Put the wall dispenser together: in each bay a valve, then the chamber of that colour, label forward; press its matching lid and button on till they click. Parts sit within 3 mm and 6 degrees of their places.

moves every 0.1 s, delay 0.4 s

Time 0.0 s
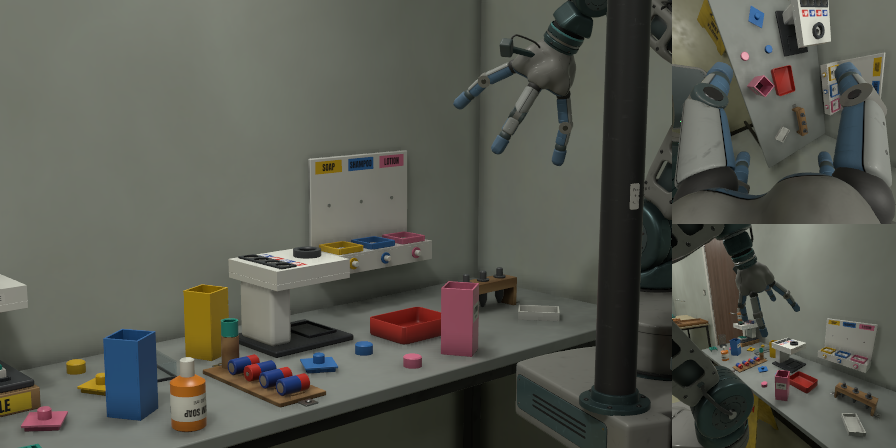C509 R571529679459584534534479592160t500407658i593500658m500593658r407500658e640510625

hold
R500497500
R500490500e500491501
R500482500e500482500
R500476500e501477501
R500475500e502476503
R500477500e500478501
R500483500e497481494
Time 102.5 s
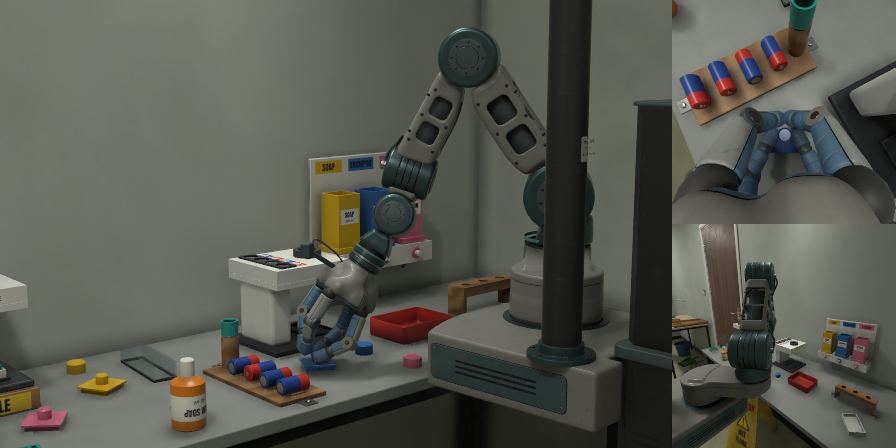C509 R486619669445583489544540581017t500491658i511500658m500526657r477500657e552500674

R517454524501511498500i495500497
R519457529501513498500t500503498
R519459532502515498500
R518461535502515498500
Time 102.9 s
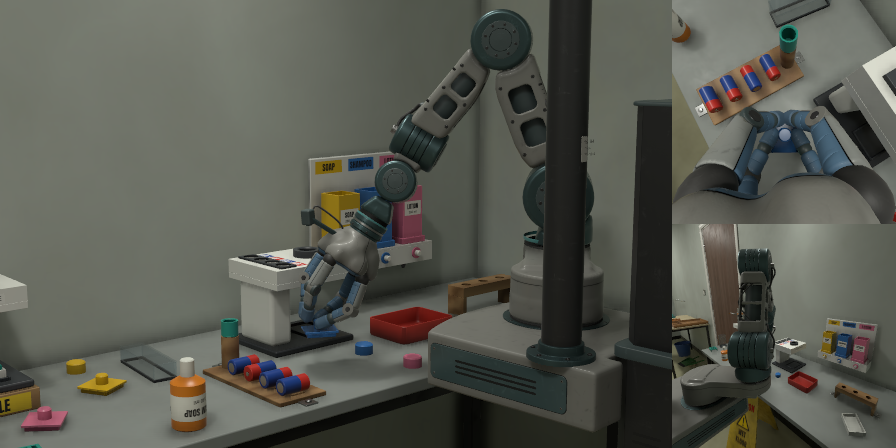C509 R487606671445583492547539579017t500491658i511500658m500527657r477500657e565493671

R517463538502515498500
R517465541502515499500i496500497
R516467542502515499500t500502498
R514469543502515499500
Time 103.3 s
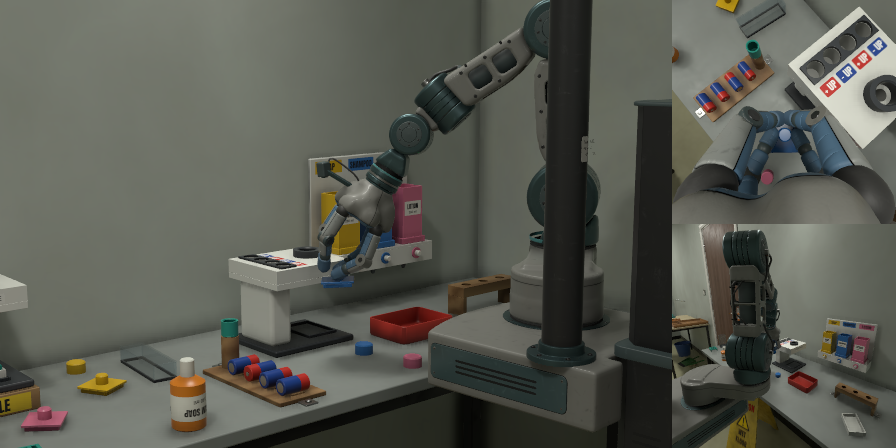C509 R496585684447585505564536568017t500490658i511500658m500527657r477500657e586489666

R512471545503515500500
R512473546503515501500i496500498
R512474547503515501500
R510476548503514501500t500502499
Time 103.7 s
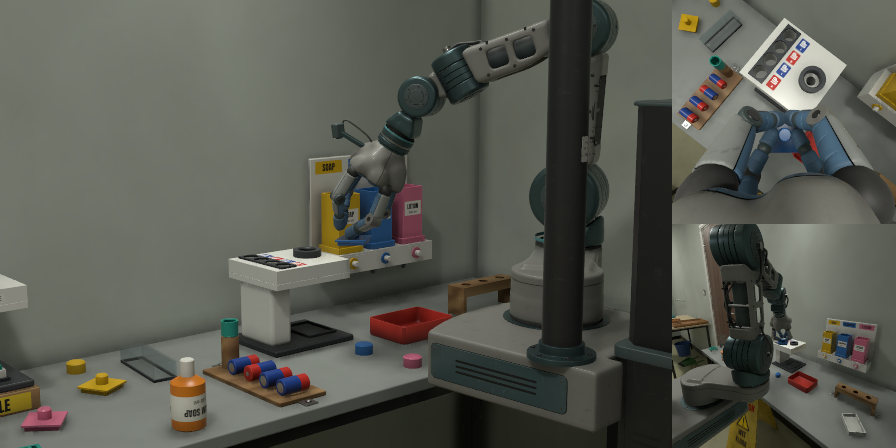C509 R503570702451585518577533554017t500490657i511500657m500527657r477500657e596489663

R509478549503514501500
R508480550503515502500i497500498e489500512
R508482551504515503500
R508484551504514503500
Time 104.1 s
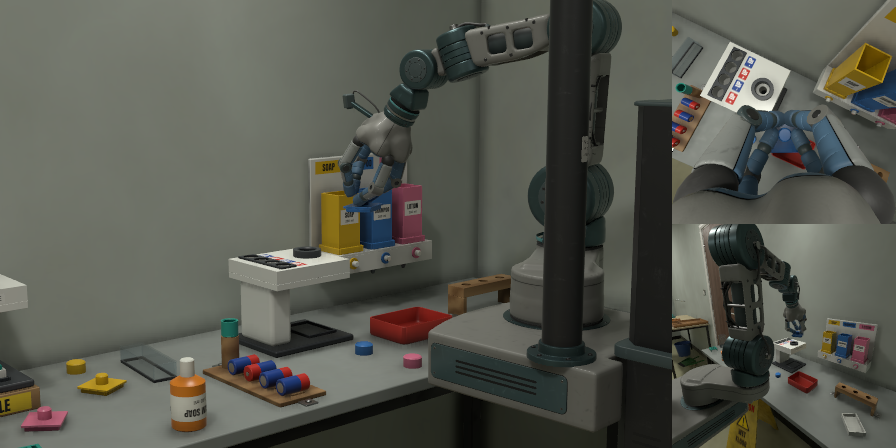C509 R508559722455584531587532537017t500490657i511500657m500527657r477500657e596489662

R506487552504514503500t500501499
R505490553504513503500
R505494554504511503500
R505499553503508502500
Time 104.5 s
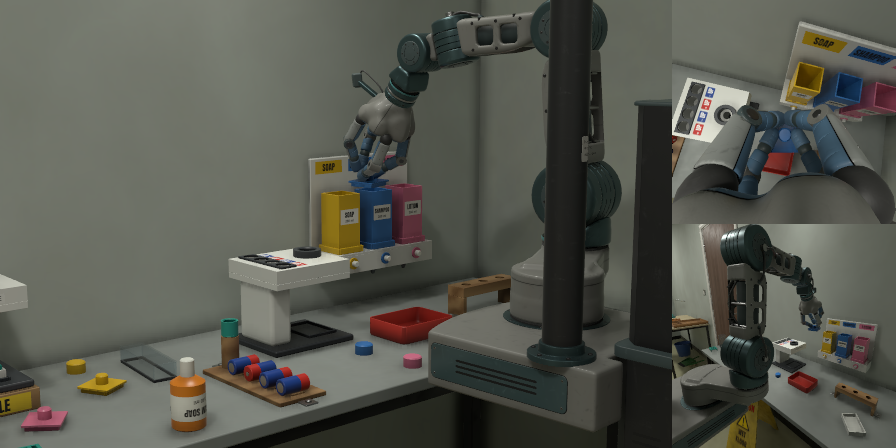C509 R512550744461581543592534519017t500490657i512500657m500527657r477500657e591489667

R505506549502504501500
R505511542502501501500
R504512529
R502510517i497500498
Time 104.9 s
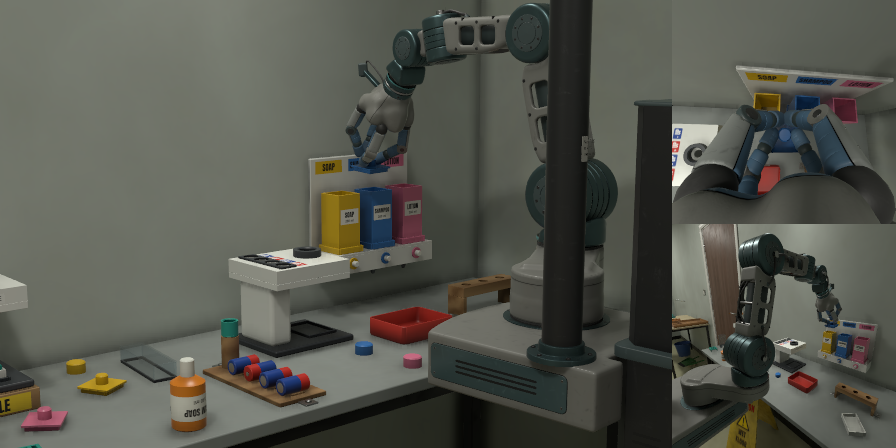C509 R514547767466578553593537505018t500490656i512500657m500527657r477500657e583491675

R501506508
R500504503
hold
hold
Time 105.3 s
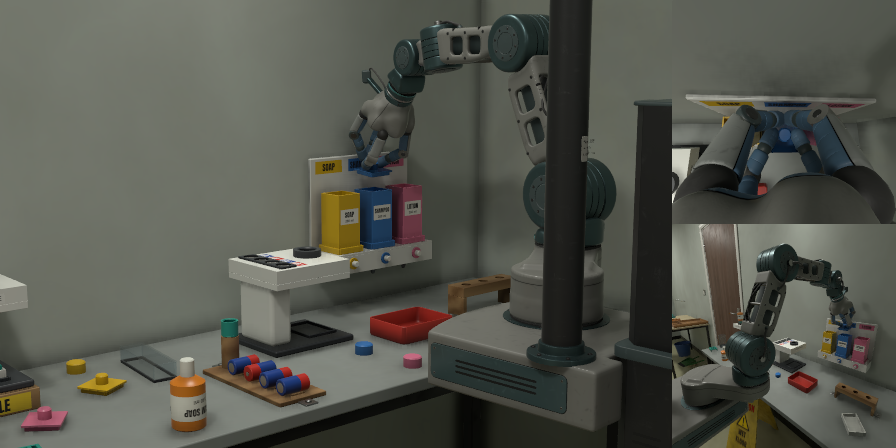C509 R516551783467577554593538503018t500490656i512500657m500527657r477500657e577494686

hold
hold
Ri498500499
hold
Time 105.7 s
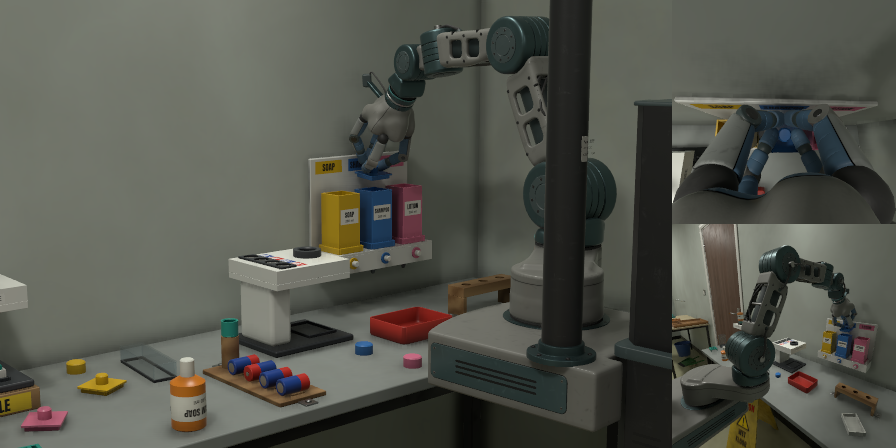C509 R516552784466577555592538504018t500490656i512500656m500527657r477500657e577495688

hold
R500502500500501499500
R500506500501502498500
R499509500
R499510500500501499500
R500509500
R500507500
R500504498
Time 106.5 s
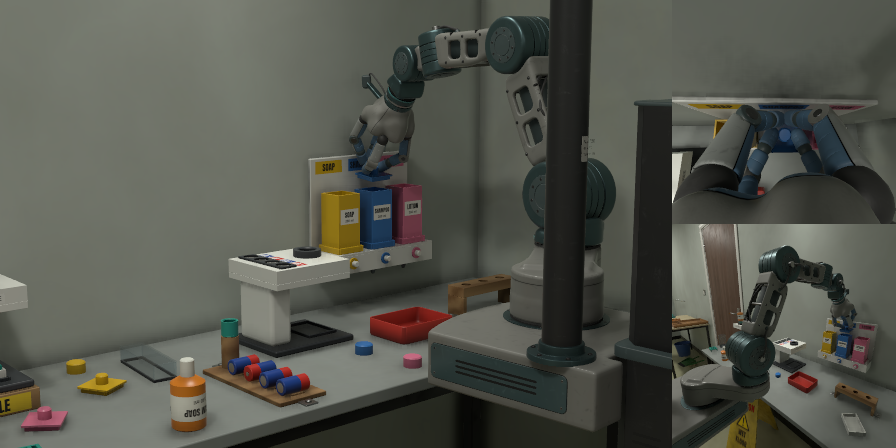C509 R516554784468577556593537503018t500490656i512500657m500527657r477500657e576495688

R500502497
R500501496
R500500496498500500500
R500500499495500500500
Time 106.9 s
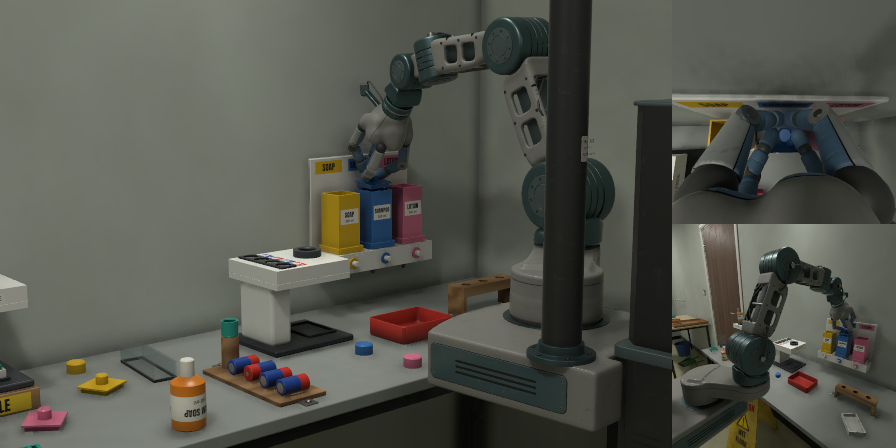C509 R516557784469577556593536502018t500490656i512500657m500527657r477500657e575496688

R500502502493500501500
R500504505492500501500
R501504506493500501500
R500505505495500501500
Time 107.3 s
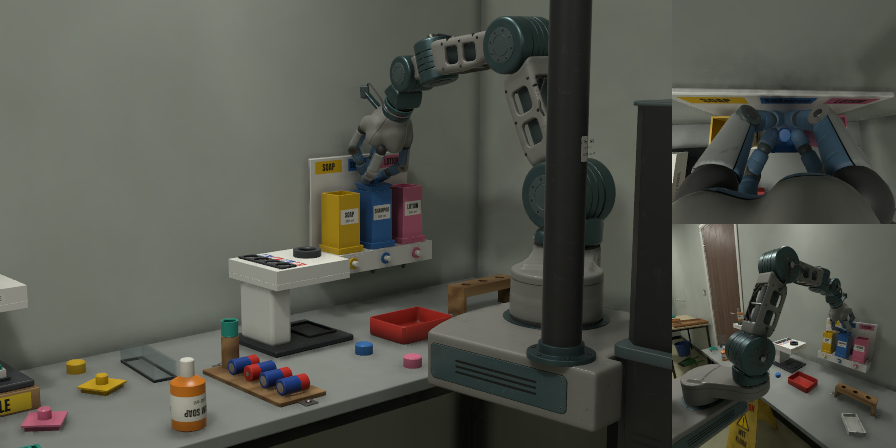C509 R516558783469577555593536501018t500490656i512500657m500527657r477500657e576495688

R499508503
R500510501
R500512501t500501499
R500516501
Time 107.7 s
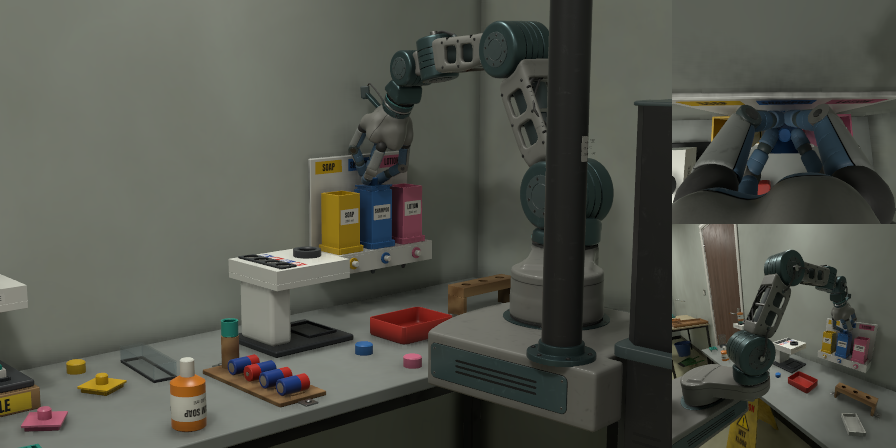C509 R516559784469582547593537497018t500490656i512500657m500526657r477500657e574497692

R500519501r504500499e502506504
R500519501498500499500m500498500
hold
R500519501
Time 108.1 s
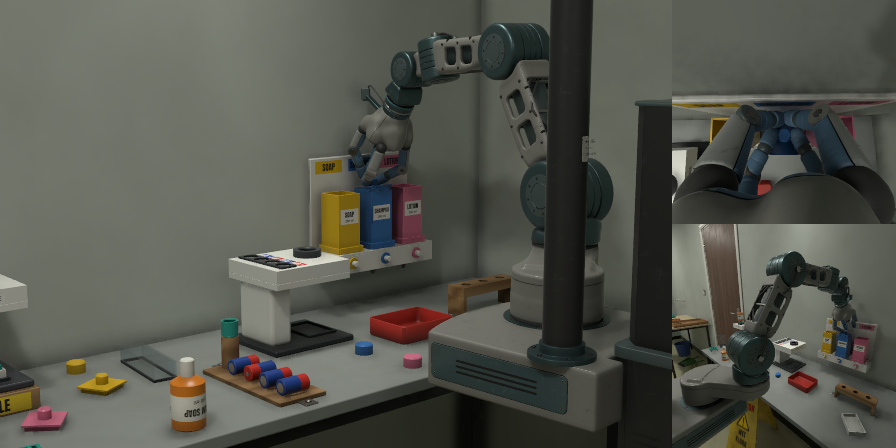C509 R515560784468583546593538497016t500490656i512500657m500525656r477500656e574498694

hold
hold
hold
R500523501
